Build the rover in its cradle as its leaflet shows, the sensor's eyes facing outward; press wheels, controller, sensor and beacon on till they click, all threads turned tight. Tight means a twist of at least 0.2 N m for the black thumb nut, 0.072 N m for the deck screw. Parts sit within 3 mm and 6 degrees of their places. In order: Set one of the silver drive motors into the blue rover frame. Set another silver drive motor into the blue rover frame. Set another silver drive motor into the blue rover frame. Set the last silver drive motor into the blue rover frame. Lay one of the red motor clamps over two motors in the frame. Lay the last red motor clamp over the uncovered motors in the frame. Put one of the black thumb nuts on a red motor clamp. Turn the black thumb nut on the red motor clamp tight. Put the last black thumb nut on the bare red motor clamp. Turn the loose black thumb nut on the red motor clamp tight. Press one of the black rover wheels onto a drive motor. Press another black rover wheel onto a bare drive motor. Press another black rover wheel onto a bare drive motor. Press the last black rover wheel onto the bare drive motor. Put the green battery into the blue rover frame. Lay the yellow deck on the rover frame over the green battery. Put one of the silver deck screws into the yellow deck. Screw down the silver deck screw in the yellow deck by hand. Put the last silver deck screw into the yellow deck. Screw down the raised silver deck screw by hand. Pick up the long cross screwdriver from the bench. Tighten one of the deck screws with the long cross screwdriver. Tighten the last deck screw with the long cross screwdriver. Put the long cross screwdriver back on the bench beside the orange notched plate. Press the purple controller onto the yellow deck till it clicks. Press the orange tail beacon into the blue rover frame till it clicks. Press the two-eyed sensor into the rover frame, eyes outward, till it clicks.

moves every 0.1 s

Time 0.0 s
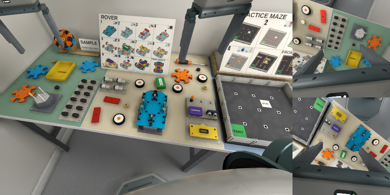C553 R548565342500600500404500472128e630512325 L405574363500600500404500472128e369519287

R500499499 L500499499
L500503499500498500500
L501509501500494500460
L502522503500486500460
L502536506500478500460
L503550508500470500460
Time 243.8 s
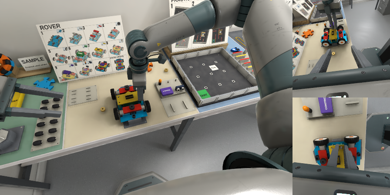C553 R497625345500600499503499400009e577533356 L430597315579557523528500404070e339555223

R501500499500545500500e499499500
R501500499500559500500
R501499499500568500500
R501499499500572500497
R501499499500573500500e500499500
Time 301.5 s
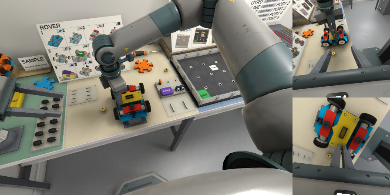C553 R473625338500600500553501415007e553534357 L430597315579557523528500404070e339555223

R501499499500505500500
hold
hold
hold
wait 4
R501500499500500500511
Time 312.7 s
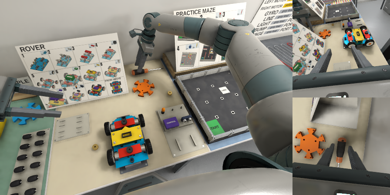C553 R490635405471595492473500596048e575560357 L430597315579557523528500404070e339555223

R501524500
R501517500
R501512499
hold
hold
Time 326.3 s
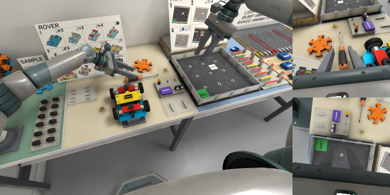C553 R567602388471595492472500596040e637544325 L486632391575562522528500404049e391579304

L497511499
L497517499
L498520499501499499500
L499520499
L499516498
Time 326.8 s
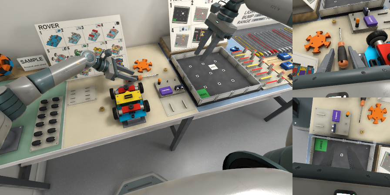C553 R567602388471595492472500596040e637544325 L486639391575562523528500404049e392583303

L499510499500500500500
hold
L500502499
hold
hold
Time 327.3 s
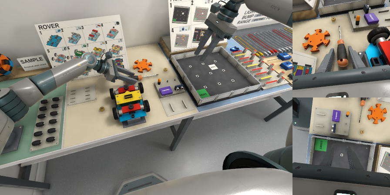C553 R567602388471595492472500596040e637544326 L486641391575562522528500404049e393585303

L499499499500500500460
L499498499500500500460
L499498499500500500466
hold
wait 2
L500496498
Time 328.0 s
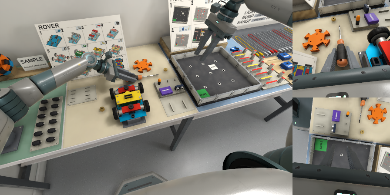C553 R567602388471595492472500596040e637544325 L486641391575562522528500404033e393585303

L500493498
L500486498
L500478498
L500469494495498500500e495476507
L501462489488496501500e495466509
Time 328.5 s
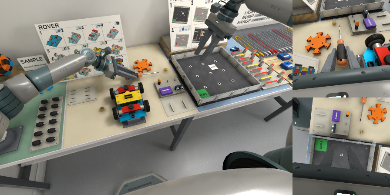C553 R567602388471595492472500596040e637544325 L486634391575563522529498404033e392581303

L503456480477491503500
L506455471466487506500
L508454464459482509500
L509455460454479511500
L509455458453477514500
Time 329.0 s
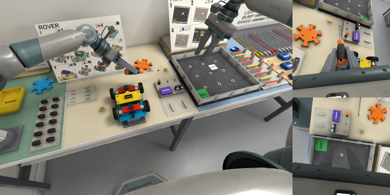C553 R567602388471595492472500596040e637544325 L489616379566575502551457425033e392559309

L508455458454475517500
L507454458456474520500
L508454458457473523500
L508453457459472525500
L508454457462471528500
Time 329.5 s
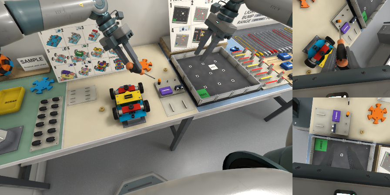C553 R567602388471595492472500596040e637544325 L492598362547584473584448483033e404536315

L507456458464471531500e548449507
L507461459467472533500
L506471463472474532500
L505482468477478528500
L503493477484485520500
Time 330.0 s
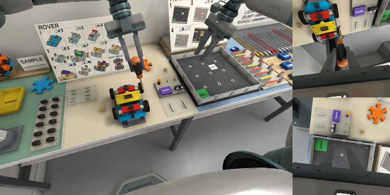C553 R566602388471595492472500596040e636544326 L495586347525583451595490531033e421518317

L501499486490491512500
L500501493
hold
L499500497500499501500
hold
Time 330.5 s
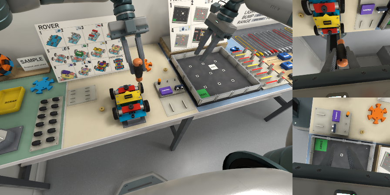C553 R566602388471595492472500596040e636544326 L496586345521582447593500537033e425517318

hold
hold
L499497498
L499496498500501501500
L499497497
L499498496500501502500
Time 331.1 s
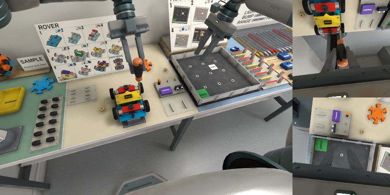C553 R566602388471595492472500596040e637544325 L496586345520582447593500536033e425516318

L498500497
L498501497
L499501498
hold
hold
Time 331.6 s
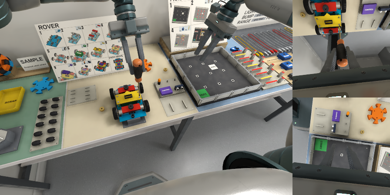C553 R566602388471595492472500596040e637544325 L495586344519582447593502536033e425516318

hold
L499502499
L499505499
L499507498
L499507498
L499505498
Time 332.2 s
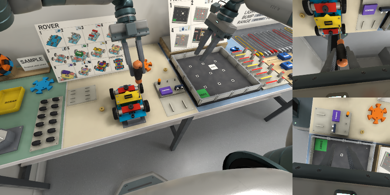C553 R566602388471595492472500596040e637544326 L495589344519582447593502536033e425517318

hold
hold
hold
L499503499501506501500
L499503498501514501500
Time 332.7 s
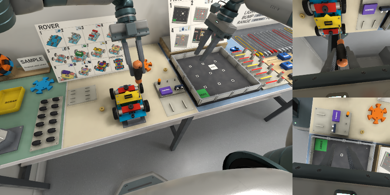C553 R566602389471595492472500596040e636544326 L495589345518582446594502533033e426518318

L499503498501524501500
L499503499501532500500
L498503499500538500500
L498503499501541500500
L498503499501542500500
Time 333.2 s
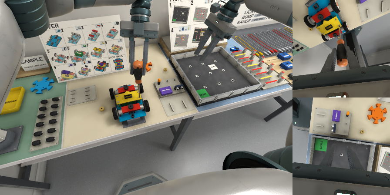C553 R566602389471595492472500596040e636544326 L495589344491582444599502487033e441521321

L498502499501542500500
L497502499501541500500e534498498
L497502499501541500500
L497502500500542500500
L498502500500542500500
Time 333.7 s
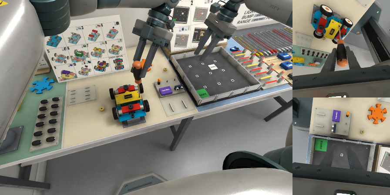C553 R566601389471595492472500596040e636544326 L494589345462582458576502435033e453519320

L498502500500543500500
L498502500501543500500e514481493
L498502501500543500500e512475490
L498502501500543500500
L498502501500543500500
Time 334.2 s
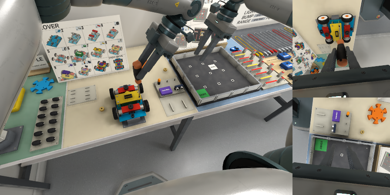C553 R566602389471595492472500596040e636544326 L494589345445582485529502404033e458512318

L498502501500542500500
L498502501500537500500
L499502501500530500500
L499502500500520500500
hold
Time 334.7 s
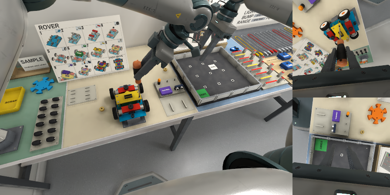C553 R566601389471595492472500596040e636544326 L494589345444582508489501401033e455506316

hold
hold
hold
L498502500501500500500
L498501500501498500500
L498500499501493500500
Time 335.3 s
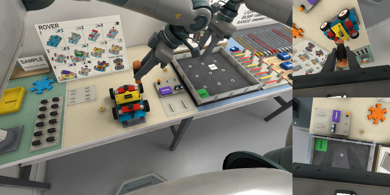C553 R566601389471595492472500596040e636544326 L494589345444582508488501401033e455506316

L499497499501488500500
L499493499501487500500
L498488499501488500500
L492485497502491500500
L484485494501492500500
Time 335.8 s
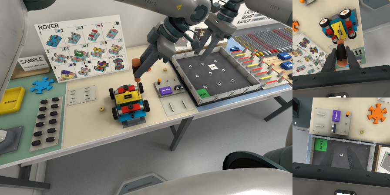C553 R566602388471595492472500596040e636544326 L493586345443582500504502400033e455506315

L468489489500492499500e473489498
L453495485500491499500
L445500483500490499500e452487495
L446505483499490499500e458484491
L459506487499492499500e471487492
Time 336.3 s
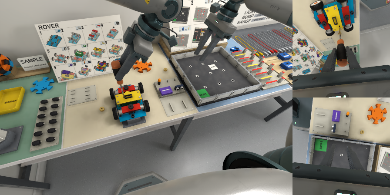C553 R566601388471595492472500596040e637543326 L475585340445583493517502401033e440500313

L474506491e483492495
L487504494e492499499
hold
hold
hold
hold
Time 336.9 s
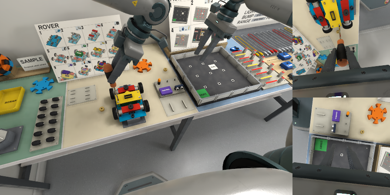C553 R566601389471595492472500596040e636544326 L470587338446583491519502402033e435497311

hold
L500500498500500501500
L500501498
L500501498500499502500
hold
L499500498
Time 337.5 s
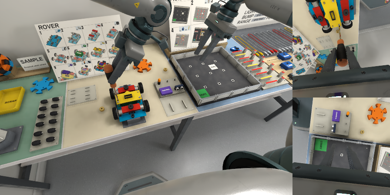C553 R566601389471595492472500596040e636544326 L470587338444582490520502402033e436498312

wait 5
L499499498
hold
hold
hold
L499499499500501499500
hold
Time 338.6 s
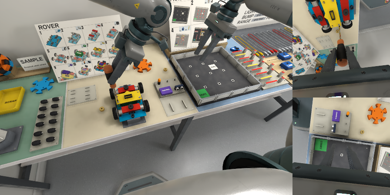C553 R566601389471595492472500596040e636544326 L470587338444582490520502402033e436498312

hold
L500499499
hold
hold
hold
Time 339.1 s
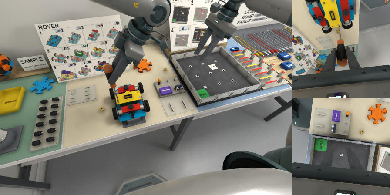C553 R566601389471595492472500596040e636544326 L470587338445583490519502402033e436498312

L499501498
L499503498501500500500
L499505498
L499506498
L500505499
